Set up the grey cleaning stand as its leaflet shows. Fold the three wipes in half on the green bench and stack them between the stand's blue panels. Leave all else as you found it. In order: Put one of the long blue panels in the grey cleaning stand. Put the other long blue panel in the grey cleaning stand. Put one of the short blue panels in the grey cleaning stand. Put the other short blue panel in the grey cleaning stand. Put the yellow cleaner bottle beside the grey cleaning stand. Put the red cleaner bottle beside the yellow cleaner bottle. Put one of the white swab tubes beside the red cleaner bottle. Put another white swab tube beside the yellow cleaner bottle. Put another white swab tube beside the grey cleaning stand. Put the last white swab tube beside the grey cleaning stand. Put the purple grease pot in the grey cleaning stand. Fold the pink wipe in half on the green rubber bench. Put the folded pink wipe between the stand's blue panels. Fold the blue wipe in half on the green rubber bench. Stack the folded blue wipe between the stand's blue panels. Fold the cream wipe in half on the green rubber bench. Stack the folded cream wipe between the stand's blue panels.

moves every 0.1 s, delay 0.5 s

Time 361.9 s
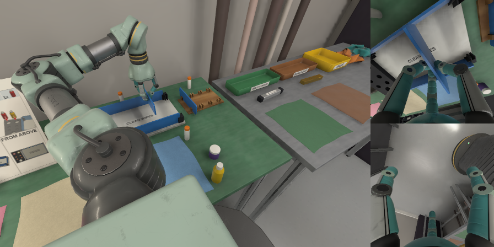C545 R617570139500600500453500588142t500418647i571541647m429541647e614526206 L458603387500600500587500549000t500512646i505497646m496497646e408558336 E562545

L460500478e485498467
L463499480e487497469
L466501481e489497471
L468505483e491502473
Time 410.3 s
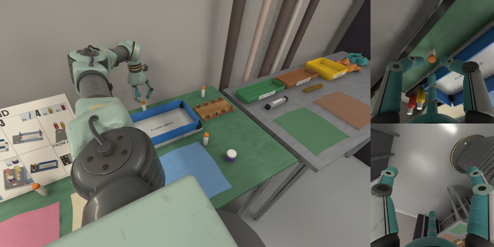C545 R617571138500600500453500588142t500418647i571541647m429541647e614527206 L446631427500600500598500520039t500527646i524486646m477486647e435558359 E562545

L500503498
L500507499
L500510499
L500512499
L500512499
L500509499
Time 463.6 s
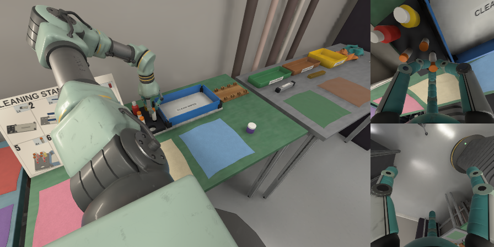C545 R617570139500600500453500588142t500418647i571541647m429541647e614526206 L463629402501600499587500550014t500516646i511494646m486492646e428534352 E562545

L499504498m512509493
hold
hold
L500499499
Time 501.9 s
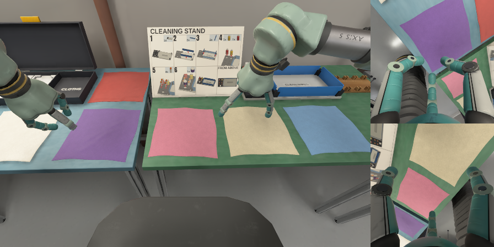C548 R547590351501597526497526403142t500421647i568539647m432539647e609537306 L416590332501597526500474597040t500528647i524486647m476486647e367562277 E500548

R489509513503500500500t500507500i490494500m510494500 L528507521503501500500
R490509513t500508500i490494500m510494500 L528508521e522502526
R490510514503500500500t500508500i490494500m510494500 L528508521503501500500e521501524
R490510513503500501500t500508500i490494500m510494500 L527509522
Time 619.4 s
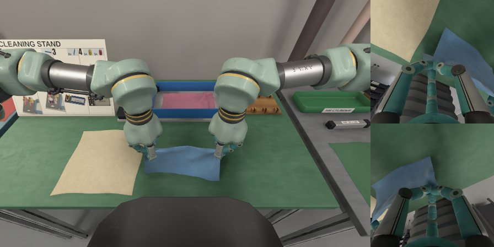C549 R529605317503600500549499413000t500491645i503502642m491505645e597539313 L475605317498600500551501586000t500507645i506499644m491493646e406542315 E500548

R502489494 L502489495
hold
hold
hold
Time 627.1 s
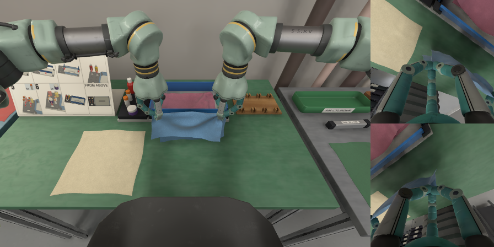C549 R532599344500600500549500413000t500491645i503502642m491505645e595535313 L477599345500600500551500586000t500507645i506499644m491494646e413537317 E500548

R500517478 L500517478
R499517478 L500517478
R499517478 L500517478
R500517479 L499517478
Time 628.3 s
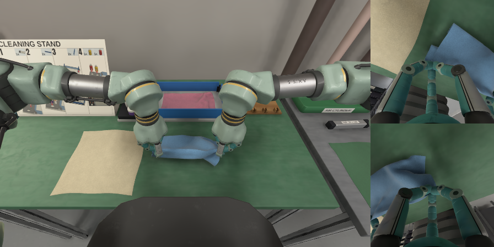C549 R532620324500600500549500413000t500491645i503502642m491505645e600549313 L477620324500600500551500586000t500507645i506499644m491494646e408551317 E500548

R499508488 L500509488
R499506490 L500506490
R500504492 L500504493
R500502495 L500501496
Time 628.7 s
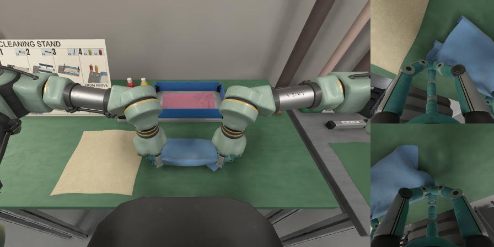C549 R532625318500600500549500413000t500491645i503502642m491505645e601553313 L477625319500600500551500586000t500507645i506499644m491494646e408555317 E500548

hold
hold
hold
hold
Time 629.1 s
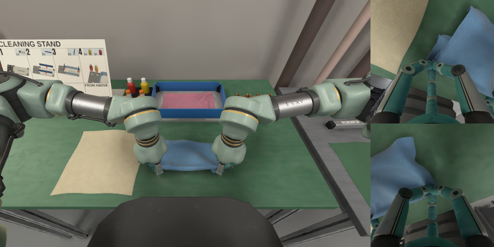C549 R532628315500600500549500413000t500491645i503502642m491505645e600555313 L477628315500600500551500586000t500507645i506499644m491493646e408558317 E500548

hold
hold
hold
R500499497 L500499496
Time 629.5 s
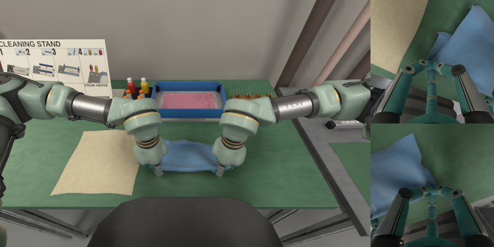C549 R532628314500600500549500413000t500491645i503502642m491505645e600555313 L477628315500600500551500586000t500507645i506499644m491493646e408558317 E500548

R500499494 L500500494
R500499490 L499500490
R500500487 L499500487
R500500486 L499500485
R500500486 L500500486
R500500486 L500501486
R499500486 L500501486
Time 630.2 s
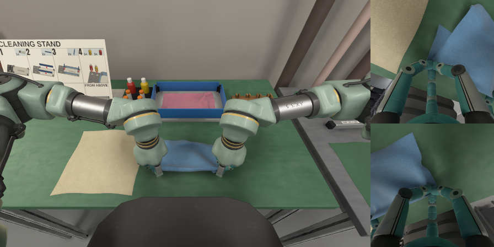C549 R532628313500600500549500413000t500491645i503502642m491505645e600556313 L477628314500600500551500586000t500507645i506499644m491493646e408558317 E500548

R499500488 L500500487
R499499491 L500500491
R500499494 L500499494
hold
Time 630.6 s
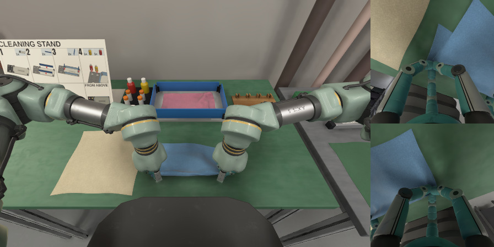C549 R532628309500600500549500413000t500491645i503502642m491505645e600557313 L477629309500600501551500586000t500507645i506499644m491493646e408559317 E500548

hold
hold
L499498498502501500500i485506491
L499497497504503501500t500496496i493501495m509507493
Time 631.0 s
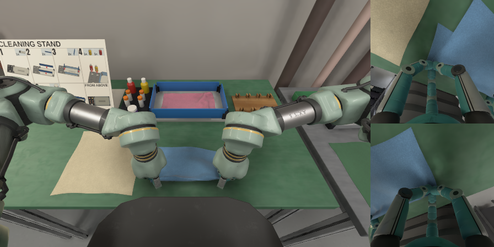C549 R532629305500600500549500413000t500491645i503502642m491505645e600557313 L477629306500600500551500586000t500507645i506499644m491493646e409560317 E500548

L498496498505504502500t500511500i508493501m495498499
L499496500504505502500t500519502i518487503m484492501
L499497501503504502500t500522502i520485503m482491501
L499497502503504501500t500514501i515490502m486493502
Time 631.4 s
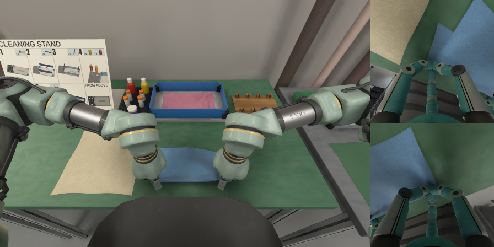C549 R532629305500600500549500413000t500491645i503502642m491505645e600557313 L477629306500600501551499586000t500507645i506499644m491493646e409560317 E500548

L499497502503504501500i506496501m494497501
L499498502502504501500t500501500
L499498501501504502500
L499498502501504502500
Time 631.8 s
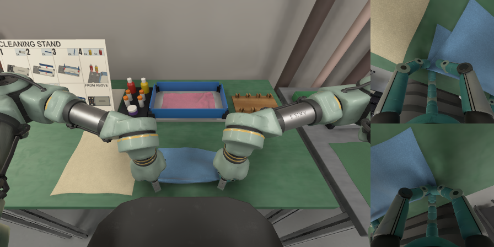C549 R532629305500600500549500413000t500491645i503502642m491505645e600557313 L476628306498600506556496583031t500525647i520489646m480488646e410558318 E500548

L499498502501504502500
L499498503500504502500
L500499502500504502500
L500499502499504502500
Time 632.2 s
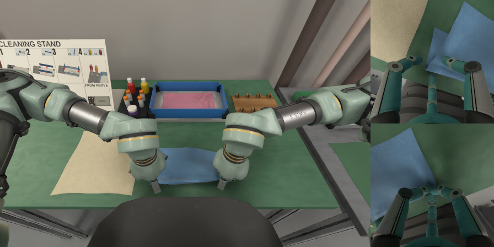C549 R532629305500600500549500413000t500491645i503502642m491505645e600557313 L476628307497600509560495580045t500531647i526485647m474485647e411556318 E500548

L500499502499504502500
L500499502498504502500
L500500501498503501500
L500503500497501501500
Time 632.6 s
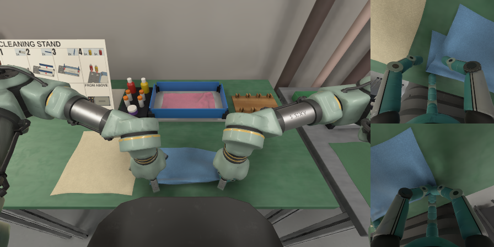C549 R532629305500600500549500413000t500491645i503502642m491505645e600557313 L476627308495599509564496577044t500530647i526485647m474485647e412555319 E500548

L500504500497500501500
L500505500497500501500
L500504499
L500503499
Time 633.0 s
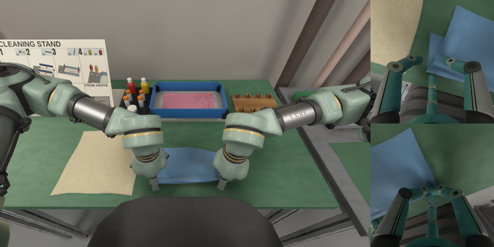C549 R532629305500600500549500413000t500491645i503502642m491505645e600557313 L476627309493599507568499574044t500530647i526485647m474485647e413554319 E500548

hold
hold
hold
L500500498t500495500i495503500m505503500
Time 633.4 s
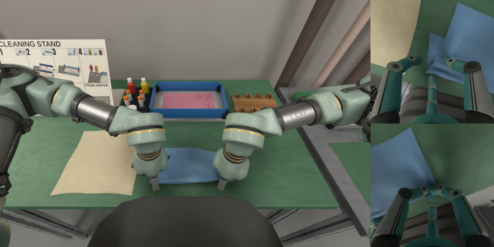C549 R532629305500600500549500413000t500491645i503502642m491505645e600557313 L476629309492600504568503573044t500530647i526485647m474485647e414555319 E500548

L501500497
L501500496t500495500i494503500m505503500
L501501496t500495500i494503499m505503499
L501501496t500495500i495503499m505503499
L501501496t500495500i495503500m505503500
L501500495t500495500i496503500
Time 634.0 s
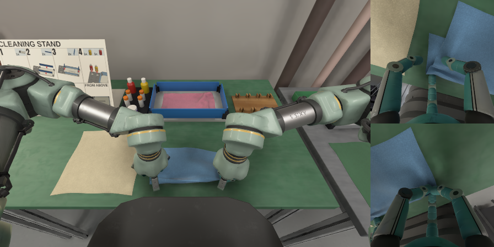C549 R532629305500600500549500413000t500491645i503502642m491505645e600557313 L476630309492600504568503573040t500528647i524486647m475486647e414556319 E500548

L501500495t500495500i496503500m504502500
L501501495t500495500i495503500m505503500
L501501495t500495500i495503500m505503500
L501501495t500495500i495503500m505503500
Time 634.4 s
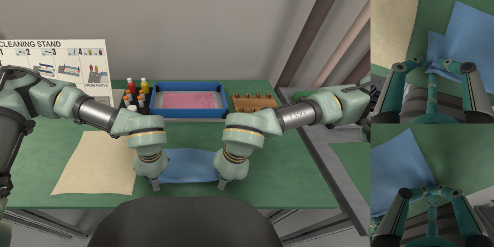C549 R532629305500600500549500413000t500491645i503502642m491505645e600557313 L476630308492600504568502574028t500523647i518490646m481489646e414556319 E500548

L500501495t500495500i495503500m505503500
L500501495t500494500i495503500m505503500
L500501495t500499499i494503499m505503499
Lt500500499i493503499m506504499
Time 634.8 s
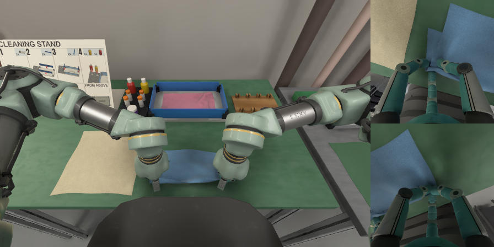C549 R532629305500600500549500413000t500491645i503502642m491505645e600557313 L477630307492600504568502574015t500517647i512493647m486492647e415556320 E500548

Li493504498m507504498
Lt500498499i495502497m503502498
Lt500491497i488505493m510505494
Lt500486493i481509487m517509488
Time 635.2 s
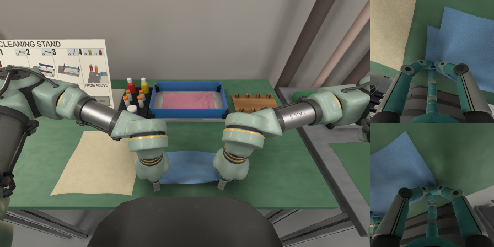C549 R532629305500600500549500413000t500491645i503502642m491505645e600557313 L477630306492600505568502574007t500513647i509495648m490494648e416556320 E500548

L500501498t500483491i477511484m521511485
Lt500486493
Lm521510486
Li479509486
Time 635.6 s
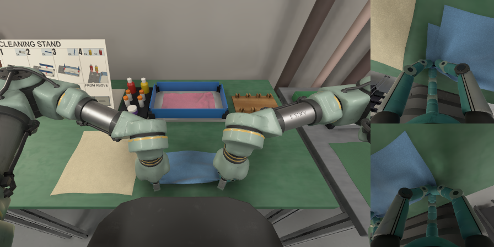C549 R532629305500600500549500413000t500491645i503502642m491505645e600557313 L477630306492600504568502574006t500514647i508497648m491496647e416556320 E500548

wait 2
R500498499 L500499499
R500497499 L500498499
R500494500 L500494500
R500491500 L500490500
R499488502 L500486501499498499500
R499485503 L499484502499496498500
R499483504 L499481505499493497500
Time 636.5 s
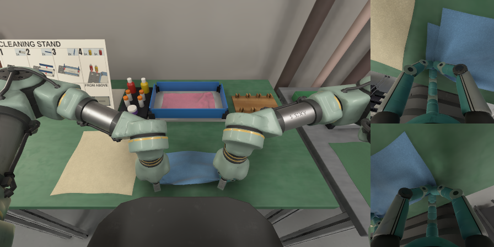C549 R532629305500600500549500413000t500491645i503502642m491505645e600557313 L477630306492600504568503574002t500510645i507499647m490496647e416556320 E500548

R499481505 L499478506499492497500
R499482505e503486499 L499479506498493497500
R499485504e501487500 L499482505498494498500
R499491502 L500489502
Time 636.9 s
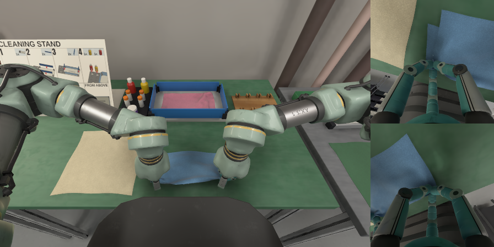C549 R532625306500600500549500413000t500491645i503502642m491505645e600555313 L477626306493600503566503575002t500510645i507499647m490496647e415554320 E500548

hold
R500500499
L500500499
hold
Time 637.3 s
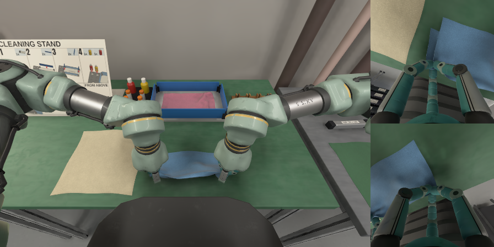C549 R532619308500600500549500413000t500491645i503502642m491505645e600550313 L477619308496600501560502580002t500510645i507499647m491496647e411551318 E500548

hold
R500491499 L500492499501499499500
R500484499 L500484499501498499500
R500474500 L499474500500496498500
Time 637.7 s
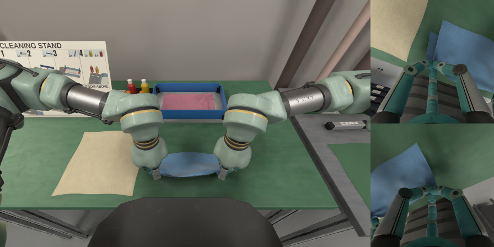C549 R532620308500600500549500413000t500491645i503502642m491505645e600550313 L477620309496600500558502581002t500510645i507499647m491496647e411551318 E500548

R500470499 L499469500500495498500
R500468500 L499468500500494498500
R500471500 L500471500500495498500
R500474500 L500474500
R500476500 L500477501
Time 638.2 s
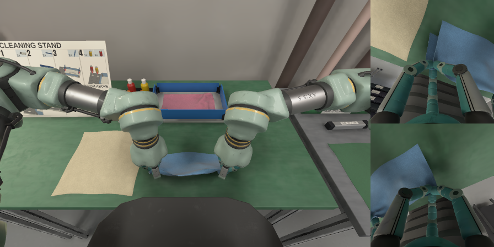C549 R532616308500600500549500413000t500491645i503502642m491505645e601547312 L477616309497600501557501582002t500510645i507499647m491496647e410549317 E500548

R500479500 L500480500
R500483501 L500483500
R500490501 L500489501
R500496503 L500496502
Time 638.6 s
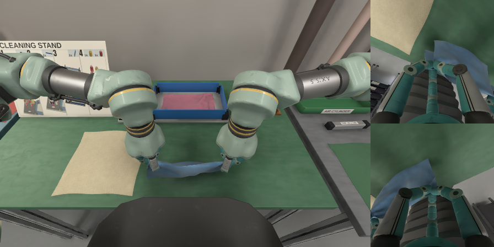C549 R532605309500600500549500413000t500491645i503502642m491505645e601540311 L477605310500600500552500586002t500510645i507499647m491496647e408543316 E500548

R500503505 L500504505
R500509507 L500509507
R500512509 L500512509500499500500
R500514510 L500514510
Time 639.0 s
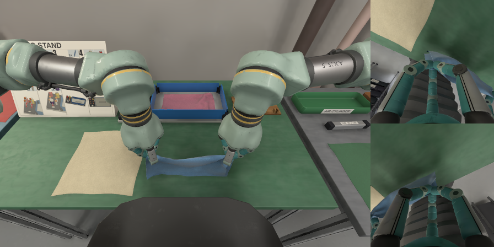C549 R532599309500600500549500413000t500491645i503502642m491505645e601536311 L477599310500600500551500586002t500510645i507499647m491496647e408539315 E500548

R500515512 L500515512
R500516514 L500515514
R500516516 L500516516
R500516517 L500516518
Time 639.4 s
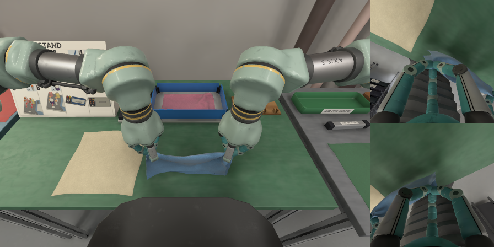C549 R532601312500600500549500413000t500491645i503502642m491505645e601538311 L477601312500600500551500586002t500510645i507499647m491496647e408540316 E500548

R500516518 L500517519
R500516519 L500517519
R500517520 L500517519
R500517520 L500516519
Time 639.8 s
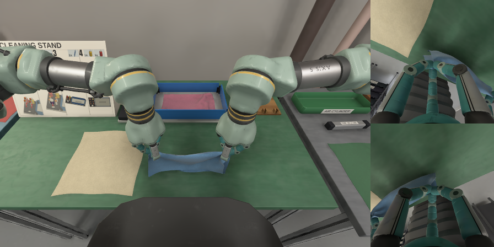C549 R532607317500600500549500413000t500491645i503502642m491505645e601542312 L478607318500600500551500586002t500510645i507499647m491496647e408544316 E500548

R500517520 L500516520
R500516520 L500517520
R500516519 L500517520
R500515519 L500515519
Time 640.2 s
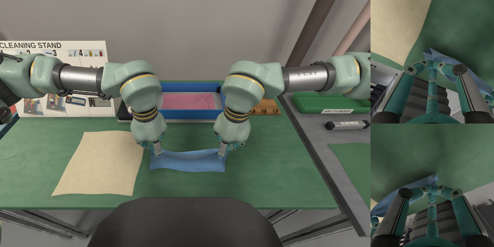C549 R532614324501600500549499413000t500491645i503502642m491505645e600545312 L478614325500600500551500586002t500510645i507499647m491496647e408548317 E500548

R500514517 L500513517
R500512515 L500512515
R499511514 L500511514
R500510513 L500510512
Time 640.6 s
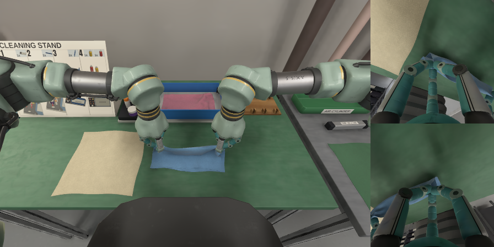C549 R532619331500600500549499413000t500491645i503502642m491505645e599549314 L478619331500600500551500586002t500510645i507499647m491496647e410551317 E500548

R500509512 L500509512
R500507510 L500508510
R500505508 L500506508
R500504505 L500503505
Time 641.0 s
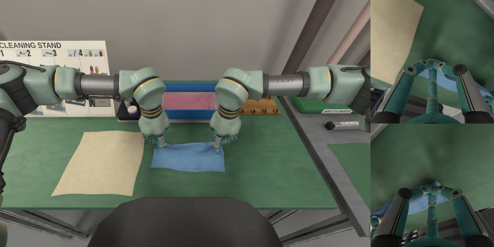C549 R532625338500600500549500413000t500491645i503502642m491505645e597552315 L478625339500600500551500586002t500510645i507499647m491496647e411554318 E500548

L500501502
hold
hold
hold
